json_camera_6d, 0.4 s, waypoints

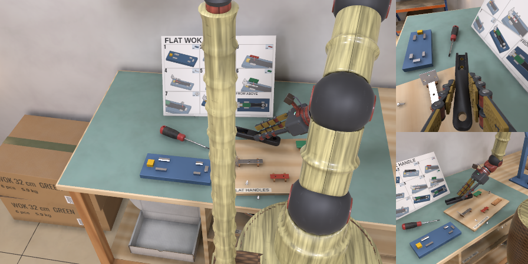R 212 3 1391, -68 27 68, 39 -66 64, 27. Camera 1080, -6 -71 -70
{"arm": {"position": [0.212, 0.003, 1.391], "rotation": [-0.629, -0.699, -0.340, 0.385, -0.660, 0.645], "gripper": 0.027}}

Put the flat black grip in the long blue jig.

{"arm": {"position": [0.072, 0.023, 1.357], "rotation": [-0.665, -0.643, -0.380, 0.275, -0.684, 0.676], "gripper": 0.000}}
